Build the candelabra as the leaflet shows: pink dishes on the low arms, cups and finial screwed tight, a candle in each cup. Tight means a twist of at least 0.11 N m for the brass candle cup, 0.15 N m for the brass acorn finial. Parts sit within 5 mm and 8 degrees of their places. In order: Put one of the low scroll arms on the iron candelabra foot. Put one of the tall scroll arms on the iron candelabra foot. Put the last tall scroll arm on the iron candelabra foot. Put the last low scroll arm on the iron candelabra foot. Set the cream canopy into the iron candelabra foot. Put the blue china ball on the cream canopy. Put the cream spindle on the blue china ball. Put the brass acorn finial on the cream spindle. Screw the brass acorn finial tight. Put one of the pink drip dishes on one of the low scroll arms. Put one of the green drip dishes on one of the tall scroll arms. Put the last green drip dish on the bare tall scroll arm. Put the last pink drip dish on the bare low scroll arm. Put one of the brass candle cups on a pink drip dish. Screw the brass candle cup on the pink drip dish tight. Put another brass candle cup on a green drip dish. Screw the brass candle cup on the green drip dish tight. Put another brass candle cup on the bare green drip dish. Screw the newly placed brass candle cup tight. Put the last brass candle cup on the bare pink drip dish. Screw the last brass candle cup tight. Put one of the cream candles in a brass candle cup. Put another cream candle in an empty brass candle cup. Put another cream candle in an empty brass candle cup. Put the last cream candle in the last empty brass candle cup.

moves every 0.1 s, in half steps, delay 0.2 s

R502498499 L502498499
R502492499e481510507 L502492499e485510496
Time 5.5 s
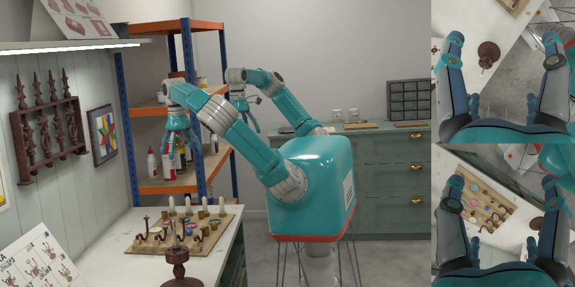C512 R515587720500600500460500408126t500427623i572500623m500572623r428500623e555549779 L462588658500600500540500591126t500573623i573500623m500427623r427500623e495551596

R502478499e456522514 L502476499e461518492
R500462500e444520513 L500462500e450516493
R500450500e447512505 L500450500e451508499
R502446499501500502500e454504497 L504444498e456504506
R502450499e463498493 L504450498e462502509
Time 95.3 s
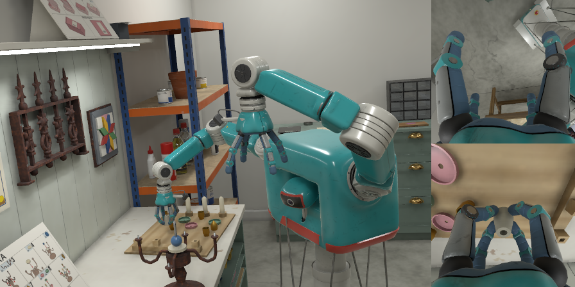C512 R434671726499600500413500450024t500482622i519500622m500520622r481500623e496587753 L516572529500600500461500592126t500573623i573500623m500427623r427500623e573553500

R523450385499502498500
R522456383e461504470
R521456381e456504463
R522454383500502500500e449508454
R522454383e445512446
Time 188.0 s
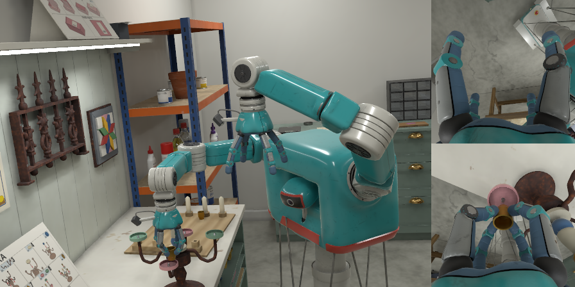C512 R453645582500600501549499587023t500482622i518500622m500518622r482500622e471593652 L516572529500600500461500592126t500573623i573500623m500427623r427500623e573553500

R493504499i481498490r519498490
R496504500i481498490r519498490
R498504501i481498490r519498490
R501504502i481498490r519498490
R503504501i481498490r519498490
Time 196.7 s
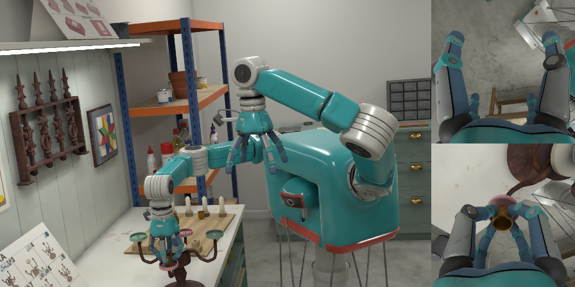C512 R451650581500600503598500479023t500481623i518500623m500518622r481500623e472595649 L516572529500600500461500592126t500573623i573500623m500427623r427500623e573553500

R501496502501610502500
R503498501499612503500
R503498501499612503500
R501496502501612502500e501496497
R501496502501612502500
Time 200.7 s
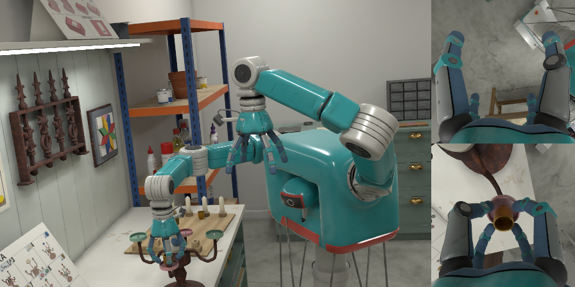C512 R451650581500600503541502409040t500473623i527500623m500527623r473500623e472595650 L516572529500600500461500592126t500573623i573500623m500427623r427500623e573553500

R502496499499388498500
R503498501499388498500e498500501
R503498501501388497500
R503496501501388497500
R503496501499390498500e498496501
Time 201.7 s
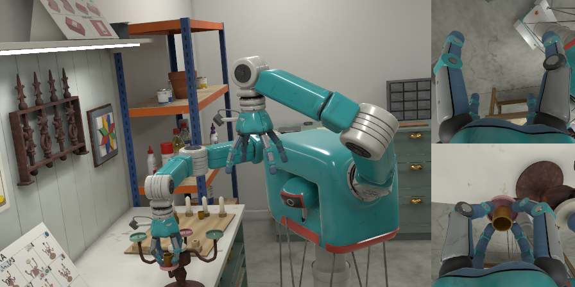C512 R451650581500600503559498581032t500478623i524500623m500523624r477500623e472595650 L516572529500600500461500592126t500573623i573500623m500427623r427500623e573553500

Rt500504500i496500500m500495500r504500500
Rt500498501m500502501r497500502
hold
R501498502501520502500t500506497i493500497m500491496r508500497
R501498502501564502500t500512495i487500493m500484492r515500493e501494502
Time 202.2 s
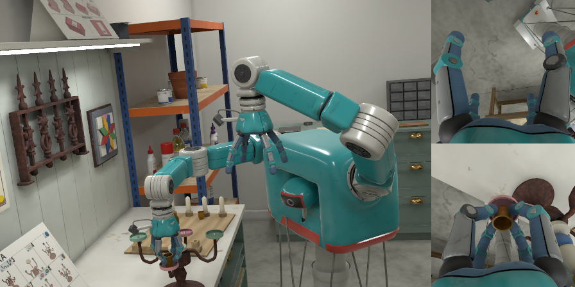C512 R451650581500600502542498591028t500478623i519500623m500520623r478500623e472596650 L516572529500600500461500592126t500573623i573500623m500427623r427500623e573553500

R503498501501598502500t500511496i488500494m500485494r514500494
R502496499499610503500t500510496i487500494m500485494r514500494
R502496499499610503500
R500496500501610502500t500510495i486500493m500484492r515500493e502498499
R502496499501612502500t500512495i484500492m500482491r517500492
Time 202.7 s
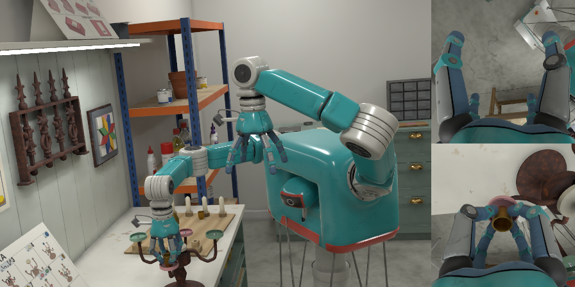C512 R451650581500600502595499531023t500481623i517500622m500518623r480500623e472596650 L516572529500600500461500592126t500573623i573500623m500427623r427500623e573552500

R502496499500612504500t500512494m500481490
R500496500500612504500t500513493i482500490m500480489r519500490e500498500
R500496500499612503500t500514493
R502496499501610502500
R503496501501610502500e502494499
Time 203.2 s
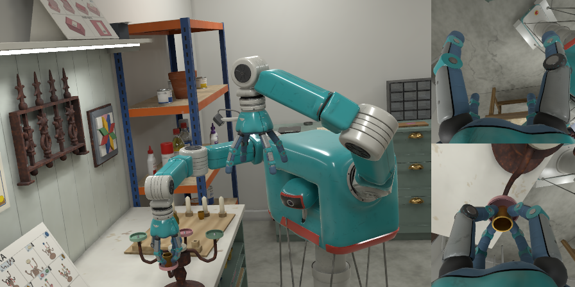C512 R451650581500600503581502441023t500481622i517500622m500518623r481500622e472595650 L516572529500600500461500592126t500573623i573500623m500427623r427500623e573553500

R503498501499612503500
R501496502499612503500
R501498502501610502500
R501498502501610502500e501494497
R503498501499612503500
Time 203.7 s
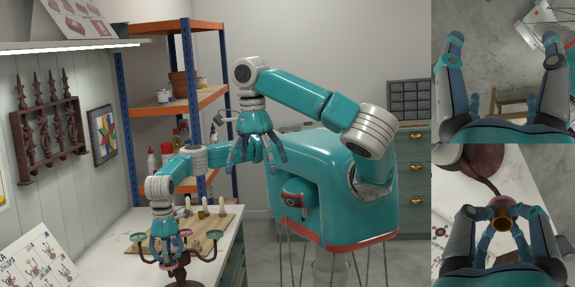C512 R451650581500600503490503400023t500481622i517500622m500518623r481500622e472595650 L516572529500600500461500592126t500573623i573500623m500427623r427500623e573552500

R502496504499612503500m501479488
R502496504501612502500
R502498504501612502500
R503498501501612502500e500496500
R502498504501610502500
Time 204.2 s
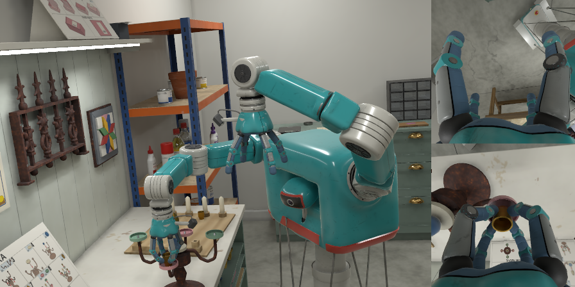C512 R451650581500600503405501468023t500481622i517500622m500518622r481500622e472594649 L516572529500600500461500592126t500573623i573500623m500427623r427500623e573553500

R502498504501610502500
R502498504500612504500m501479489
R501498502500612504500m501480489e499498503
R501498502501612502500m501480489
R504496503501612502500t500508497i490500496m501488495r511500496
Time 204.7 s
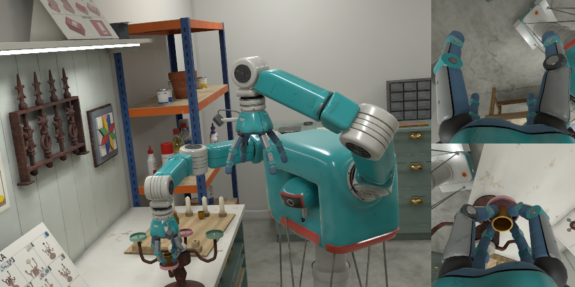C512 R451650581500600503418498557023t500481622i517500622m500518622r481500622e472594649 L516572529500600500461500592126t500573623i573500623m500427623r427500623e573553500

R504496503499610503500t500501500i499500500m500499500r501500500e497492504
R501498502499588503500t500499500i501500500m500501500r499500500
R501498502501546502500t500498500i502500500m500503500r498500500
R503498501500492500500t500497499i503500499m500503499r497500499
R503496501499438498500t500495500i506500500m500507500r494500500
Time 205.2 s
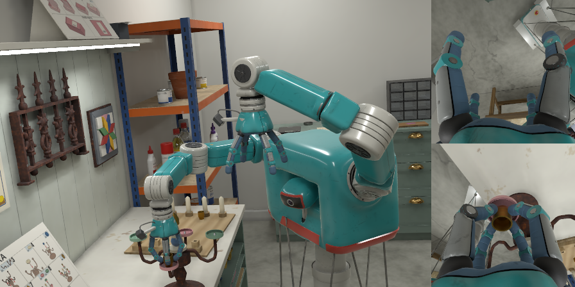C512 R451650581500600503495497600026t500479623i519500623m500519623r479500623e472593650 L516572529500600500461500592126t500573623i573500623m500427623r427500623e573553500

R503496501499406498500t500495500i507500500r495500500
R502496499499394498500i506500501
R503498501499392498500t500498500m500503500e499498498
R501498502501392497500m500502500
R501496502499392498500
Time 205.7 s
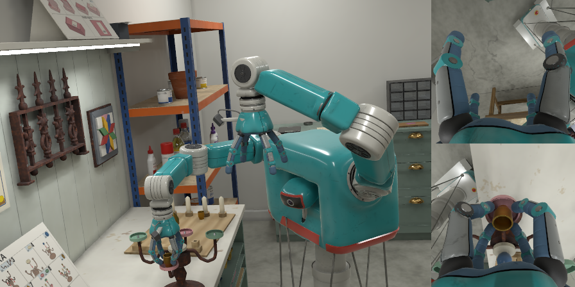C512 R451650581500600502432498574038t500474623i526500623m500526623r474500623e472594650 L516572529500600500461500592126t500573623i573500623m500427623r427500623e573553500

R503498501499392498500r499500500
R500496500499392498500
R502498499501390497500
R503498501501390497500e501500497
R503496501499392498500
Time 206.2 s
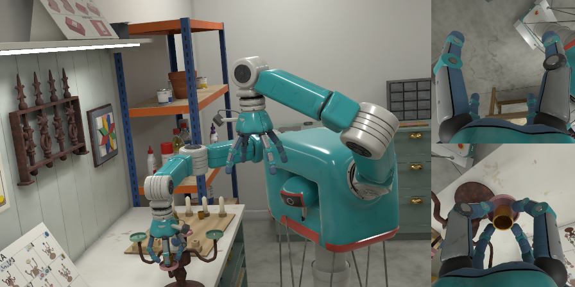C512 R451650581500600503404501471040t500473623i527500623m500527623r473500623e472595649 L516572529500600500461500592126t500573623i573500623m500427623r427500623e573552500

R501496502499392498500t500507500i493500500m500493500r507500500
R501496502499392498500t500511500i489500500m500489500r511500500
R503498501499412498500t500507500i494500500m500493500r507500500e499496498
R502496499500454500500t500504499i493500498m500493498r507500498
Rt500507496i487500494m500487494r512500494
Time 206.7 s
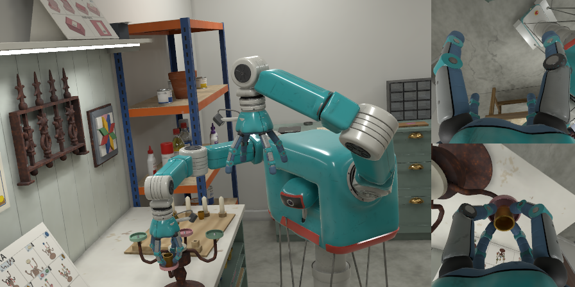C512 R451650581500600502462502407027t500480623i521500623m500521623r479500623e472595650 L516572529500600500461500592126t500573623i573500623m500427623r427500623e573553500

Rt500512494i482500491m500483491r516500492
Rt500509495i487500493m500487494r512500494
Ri487500494
R503496501500518500500i488500494
R503496501500558500500
R503496501501588502500
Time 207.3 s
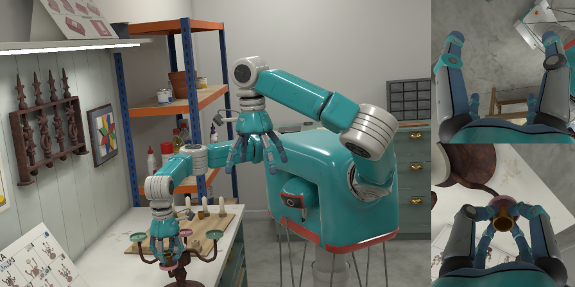C512 R451650581500600503472502404023t500482622i519500622m500519622r482500622e472594650 L516572529500600500461500592126t500573623i573500623m500427623r427500623e573553500

R503496501501598502500
R501496502499590503500
R501496502499566503500
R501496502501546502500e501492497
R503496501500540500500
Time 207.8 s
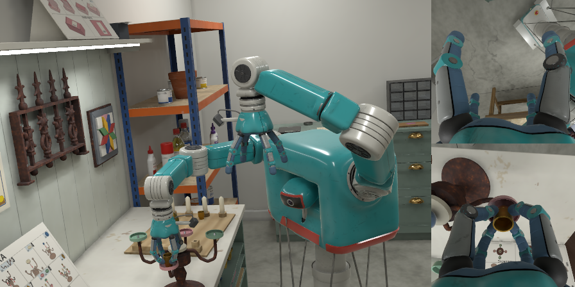C512 R451650581500600503413501450023t500482622i519500622m500519622r482500622e472595650 L516572529500600500461500592126t500573623i573500623m500427623r427500623e573553500

R503496501500540500500
R503496501501540502500
R503496501501540502500
R503496501500540500500
R501496502498540501500
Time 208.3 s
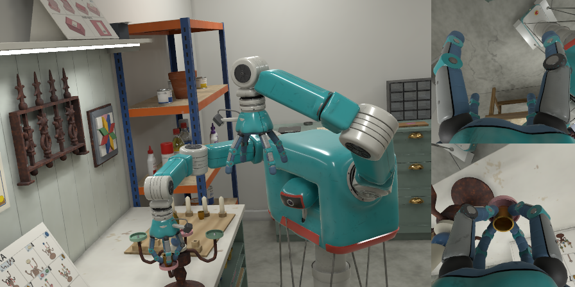C512 R451650581500600503401500486023t500482622i519500622m500519622r482500622e472594649 L516572529500600500461500592126t500573623i573500623m500427623r427500623e573553500

R503496501499538503500i487499494r511499495
R503496501501538502500t500509496i486499494m500487494r512499495
R503496501500540500500t500510495i484499492m500485492r514499493
R503496501500536500500t500512494i482499491m500483491r516499492
R503496501500524500500t500513494i482499491m500482491r517499491
